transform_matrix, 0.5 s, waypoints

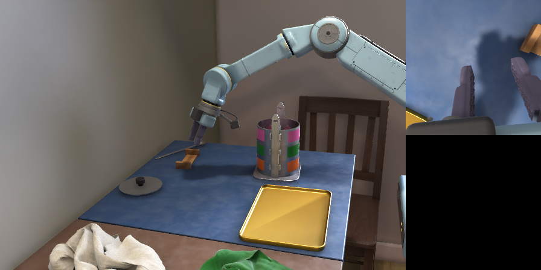R 757 20 125, 32 28 -90, 66 -75 0, 39. Camera 290 1201 566, 34 -89 -32, -94 -34 -4
matrix: 0.682 0.657 0.320 0.757 0.593 -0.754 0.284 0.020 0.428 -0.004 -0.904 0.125; gripper: 0.039

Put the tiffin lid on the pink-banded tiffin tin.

matrix: 0.744 0.155 0.650 0.897 0.119 -0.988 0.099 0.145 0.657 0.004 -0.754 0.056
